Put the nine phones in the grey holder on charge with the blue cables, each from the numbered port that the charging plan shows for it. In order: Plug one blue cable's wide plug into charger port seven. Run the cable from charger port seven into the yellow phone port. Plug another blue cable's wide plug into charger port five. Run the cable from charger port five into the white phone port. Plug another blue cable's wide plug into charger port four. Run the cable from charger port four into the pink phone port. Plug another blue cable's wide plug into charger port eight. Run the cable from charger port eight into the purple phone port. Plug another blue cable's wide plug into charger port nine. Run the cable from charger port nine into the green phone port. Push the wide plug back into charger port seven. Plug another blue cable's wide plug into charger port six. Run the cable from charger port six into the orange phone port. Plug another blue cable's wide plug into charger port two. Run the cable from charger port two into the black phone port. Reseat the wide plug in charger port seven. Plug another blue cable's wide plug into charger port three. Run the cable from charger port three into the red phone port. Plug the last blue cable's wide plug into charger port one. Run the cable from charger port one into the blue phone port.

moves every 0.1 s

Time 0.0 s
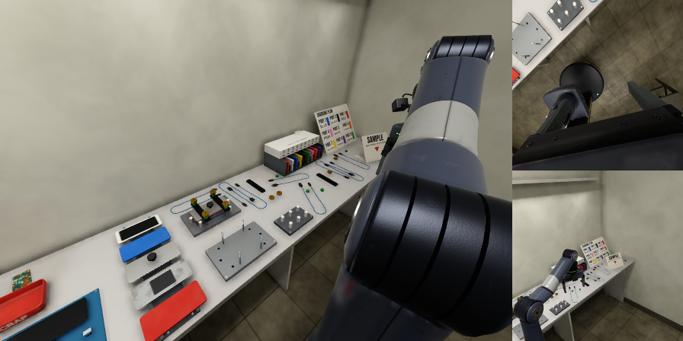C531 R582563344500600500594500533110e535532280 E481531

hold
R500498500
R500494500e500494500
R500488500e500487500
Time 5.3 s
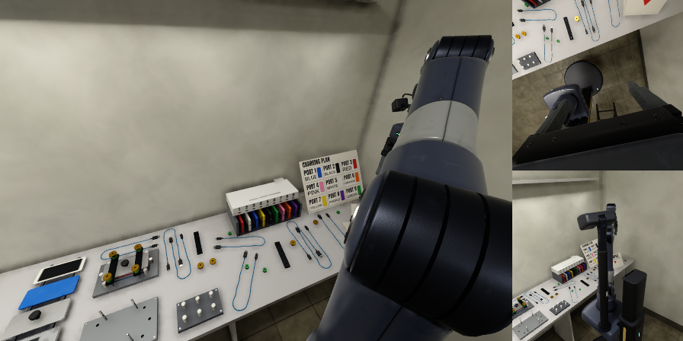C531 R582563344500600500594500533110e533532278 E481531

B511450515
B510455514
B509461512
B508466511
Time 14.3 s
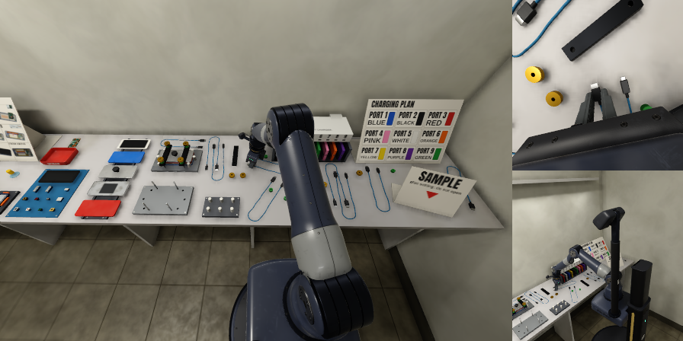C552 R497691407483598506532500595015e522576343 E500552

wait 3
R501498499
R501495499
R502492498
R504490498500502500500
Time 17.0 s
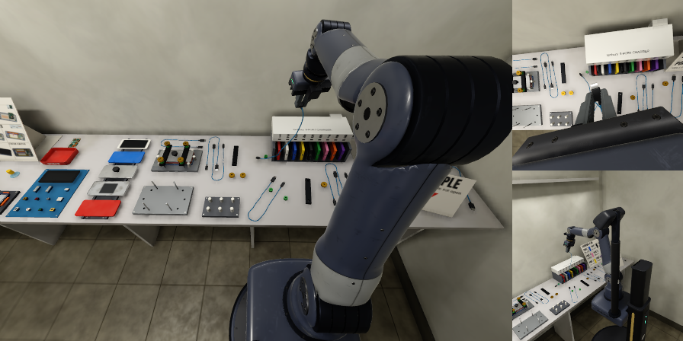C552 R539595397493593537598500518015e542529291 E500552

R510449484505512500500
R510452480504510500500
R511457474502509500500
R512461469500507500500
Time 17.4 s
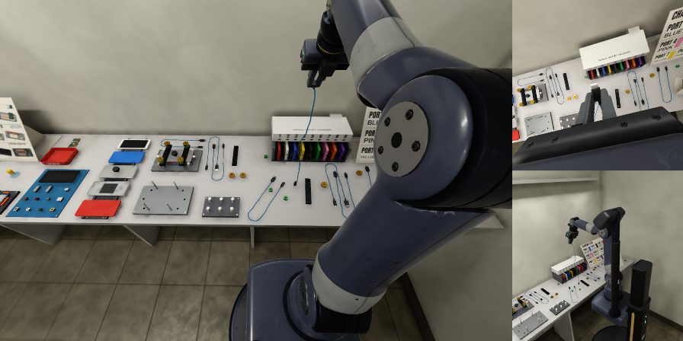C552 R544573388500590543600500501015e542526278 E500552

R513468464498505500500
R516472458497504500500
R520480453495502500500
R523487449494501500500
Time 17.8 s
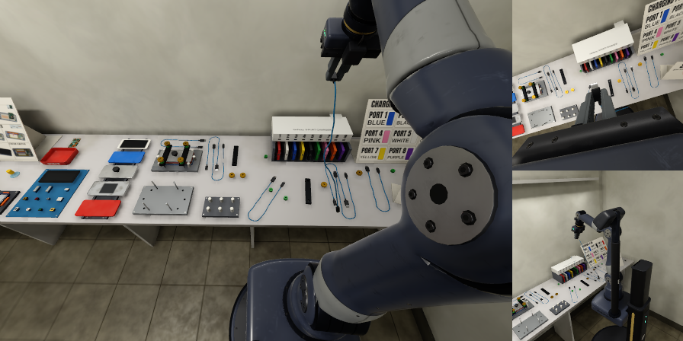C552 R549562373502592540600500495015e541525265 E500552

R524494450493501500500
R524498452492500500500
R524502455492500500500
R523504459493500500500
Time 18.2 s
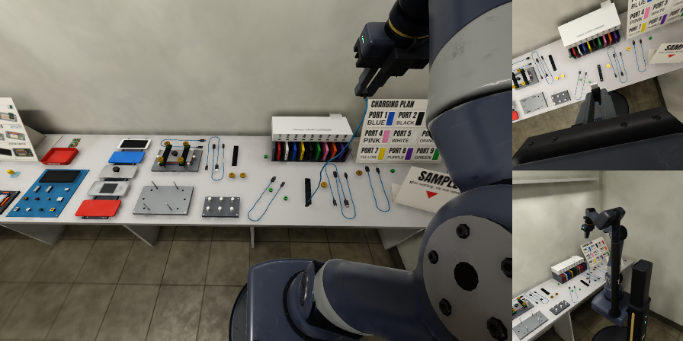C552 R561560349502595530600500494015e538526253 E500552

R522507463494500501500
R521510467494500501500
R519511473494500500500
R516511477494500500500
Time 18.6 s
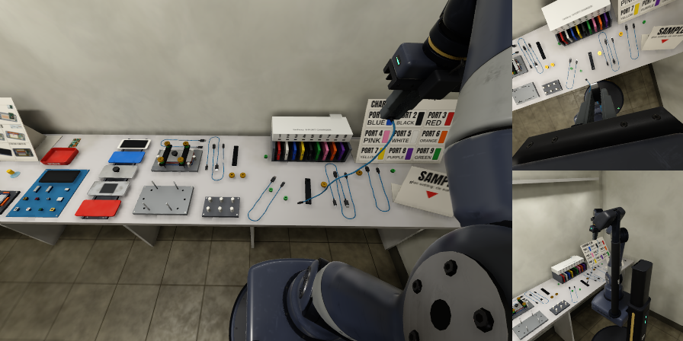C552 R570563335501598522600500494015e533527248 E500552

R514510482495500500500
R513509486
R510507491498500499500
R507505494497500500500
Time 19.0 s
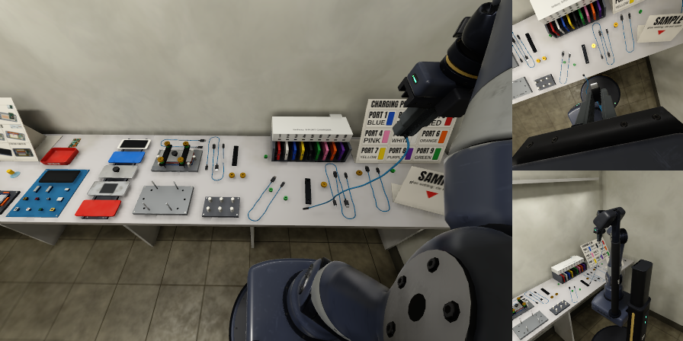C552 R575567328501598517600500494015e531527248 E500552

R504503497498500500500
hold
hold
hold
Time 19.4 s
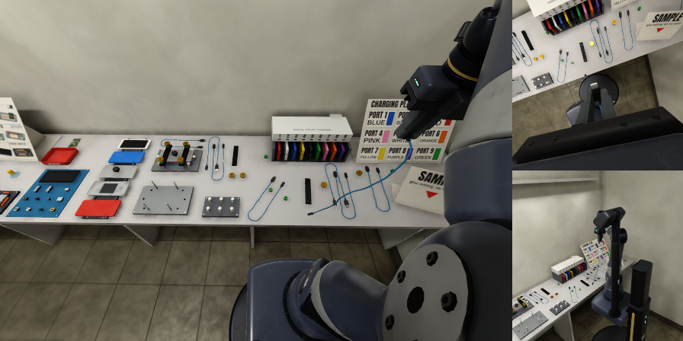C552 R576568328501599516600500494015e531527249 E500552

hold
hold
R500501501
hold
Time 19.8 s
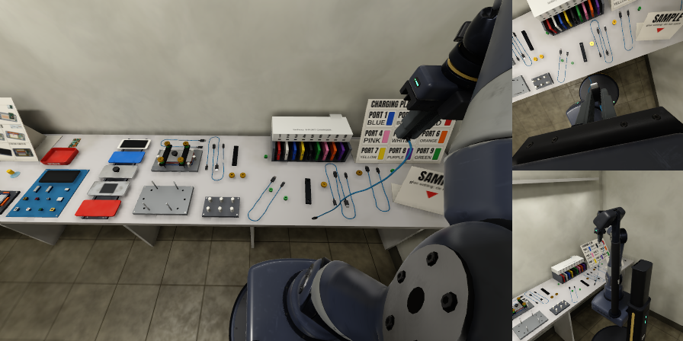C552 R576568328501599516600500494015e531527249 E500552

R500500501
hold
hold
hold
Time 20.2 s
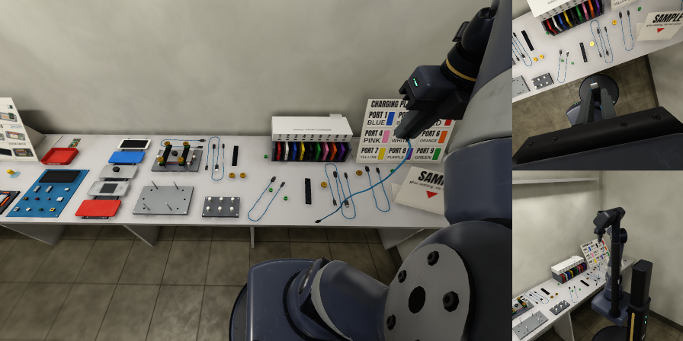C552 R576568328501599516600500494015e531527249 E500552

hold
hold
hold
hold
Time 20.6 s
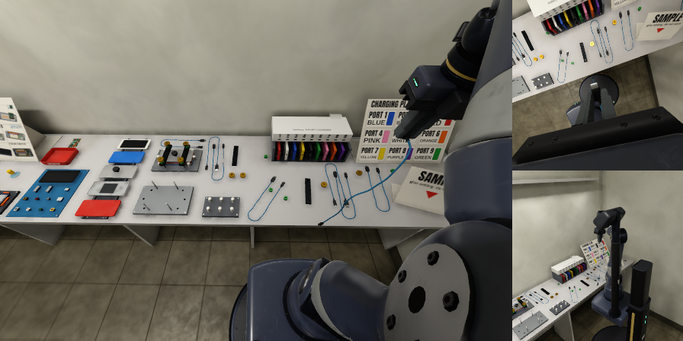C552 R576568328501599516600500494015e531527249 E500552

hold
hold
hold
hold
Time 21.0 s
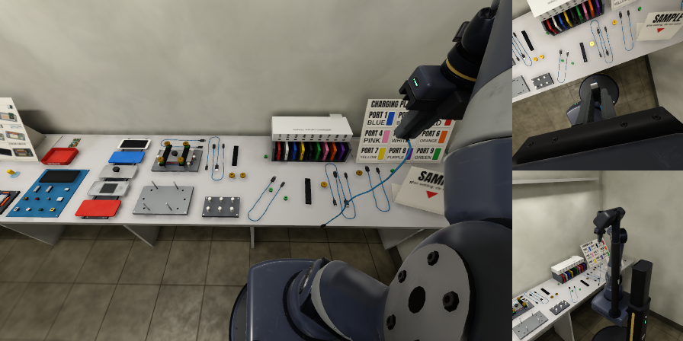C552 R576568328501599516600500494015e531527249 E500552

hold
hold
hold
hold
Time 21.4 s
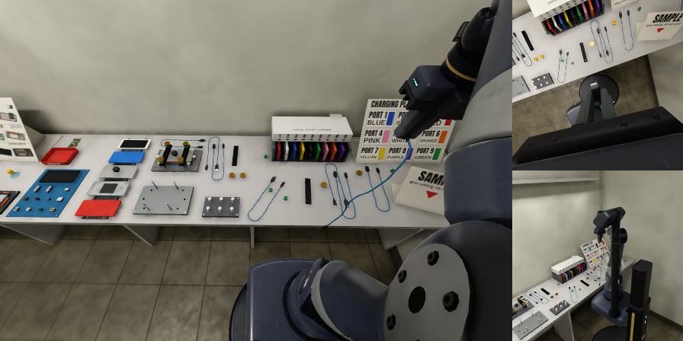C552 R576568328501599516600500494015e531527249 E500552

hold
hold
hold
hold
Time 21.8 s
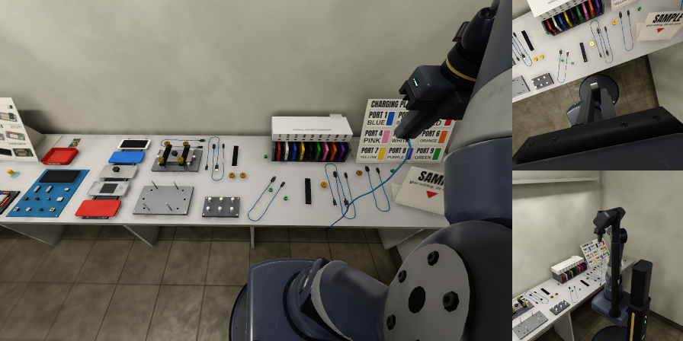C552 R576568328501599516600500494015e531527249 E500552

hold
hold
hold
hold
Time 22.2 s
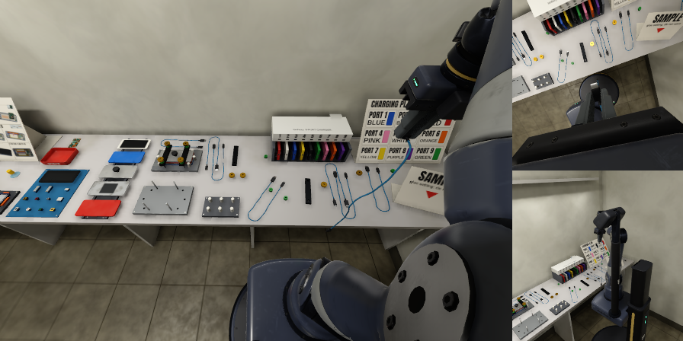C552 R576568328501599516600500494015e531527249 E500552

hold
hold
hold
hold
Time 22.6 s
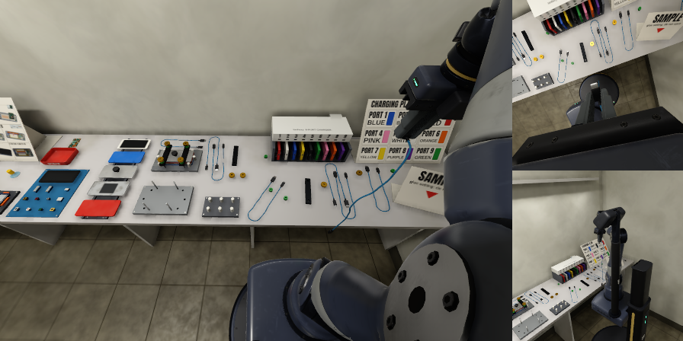C552 R576568328501599516600500494015e531527249 E500552

hold
hold
hold
hold
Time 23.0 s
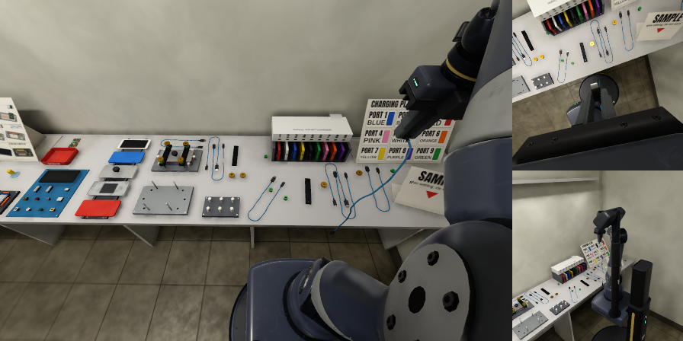C552 R576568328501599516600500494015e531527249 E500552

R501501500
R501505500
R500510500
R500517500
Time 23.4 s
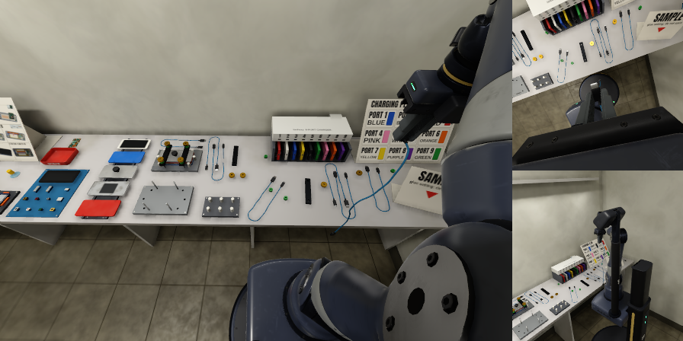C552 R576570328501599516600500494015e531527248 E500552

R500524500500501500500
R501531501
R501538503
R501544508501500500500
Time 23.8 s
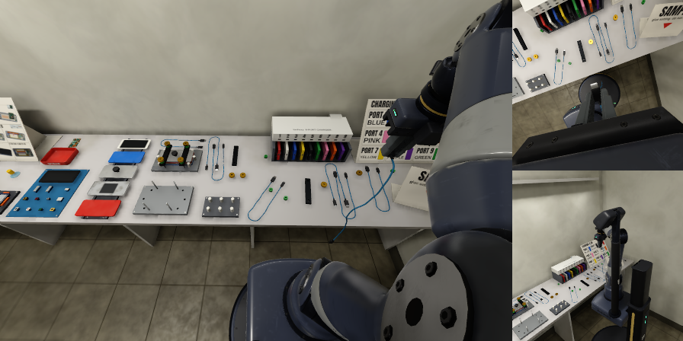C552 R576584328501599515600500493015e531527248 E500552

R502547513502500500500
R503550518502500500500
R504549523503500500500
R504547530503500500500
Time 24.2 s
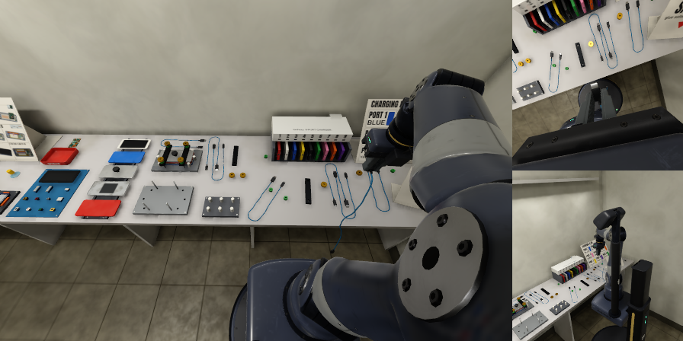C552 R577606336501598518600500493015e535526255 E500552

R505543536503500500500
R507540542503500499500
R507536545503500499500
R508534548
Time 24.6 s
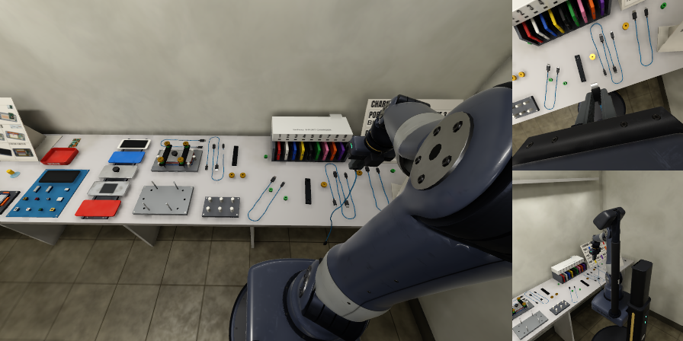C552 R579624353502598521600500493015e546526273 E500552

R509532550
R509530551
R508529552
R508527551501499500500
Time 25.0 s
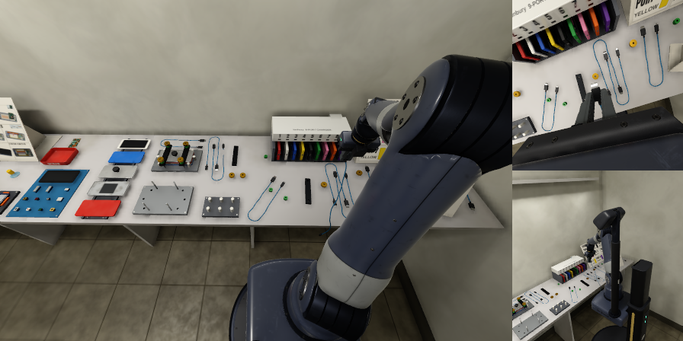C552 R583638375502598521600500493015e555533297 E500552

R508525549
R507525548501498500500
R506523546501498500500
R505520540501498500500
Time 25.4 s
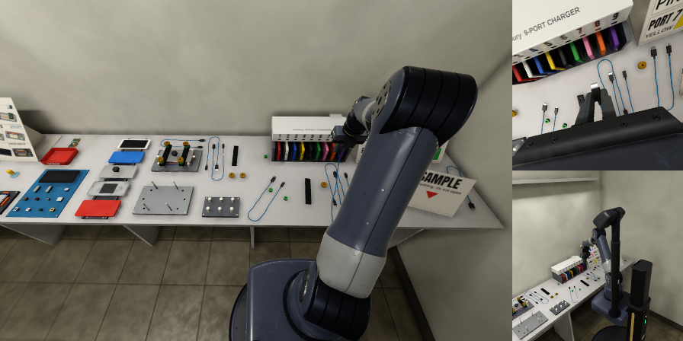C552 R585648393501598522600500495015e560544316 E500552

R504517534502498500500
R503513526502498500500
R502510521
R501506515501499500500
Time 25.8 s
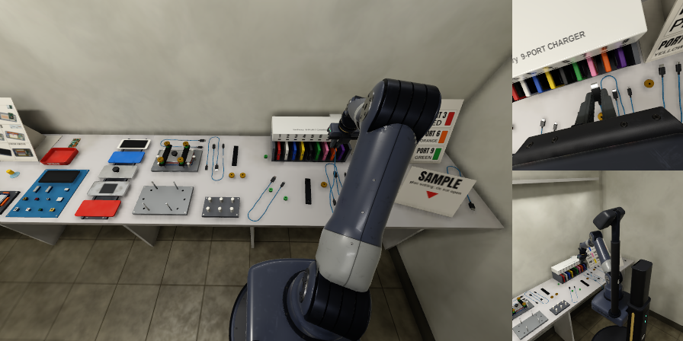C552 R587656407500597523600500498015e563553326 E500552

R501504510
R501502504
R500500501501500500500
R500499499
